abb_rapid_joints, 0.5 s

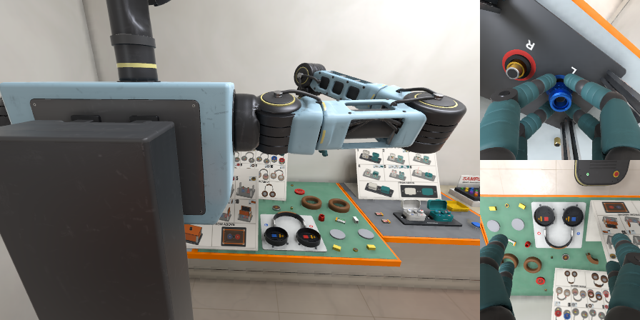R joints 109 94 -90 129 -79 105 127, 332 -360 380, 0 0 -100, 0 100 0, 112, tips 19 -66 131, 19 66 131, -19 66 131, -19 -66 131. L joints 48 66 -88 99 -117 60 163, 384 346 33, 0 5 -100, -53 85 4, 8, tips 19 12 131, 19 -12 131, -19 -12 131, -19 12 131. Torso joints 847. Base. Camera -338 -184 590, 94 3 -35, 3 -100 0
T_ROB_R: MoveAbsJ [108.7,93.9,-90.1,129.1,-79.1,105.2,126.6], vmax, fine, tool0;
T_ROB_R: g_MoveTo 111.7;
T_ROB_R: Set_thumb [18.6,-65.9,131.1];
T_ROB_R: Set_index [18.6,65.7,131.2];
T_ROB_R: Set_middle [-18.6,65.7,131.2];
T_ROB_R: Set_ring [-18.6,-65.7,131.2];
T_ROB_L: MoveAbsJ [48.4,66.5,-87.7,99.2,-117.1,59.8,162.8], vmax, fine, tool0;
T_ROB_L: g_MoveTo 7.6;
T_ROB_L: Set_thumb [18.8,11.8,131.2];
T_ROB_L: Set_index [18.6,-12.0,130.9];
T_ROB_L: Set_middle [-18.6,-11.9,131.1];
T_ROB_L: Set_ring [-18.6,11.6,131.0];
Set_torso [847.0];
Set_base [0.0,0.0,0.0];

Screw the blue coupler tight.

T_ROB_L: MoveAbsJ [48.6,66.7,-87.9,99.3,-117.1,59.7,159.8], vmax, fine, tool0;
T_ROB_L: g_MoveTo 0.0;
T_ROB_L: Set_thumb [18.8,3.6,131.3];
T_ROB_L: Set_index [18.6,-4.1,131.0];
T_ROB_L: Set_middle [-18.6,-4.0,131.2];
T_ROB_L: Set_ring [-18.6,3.7,131.0];
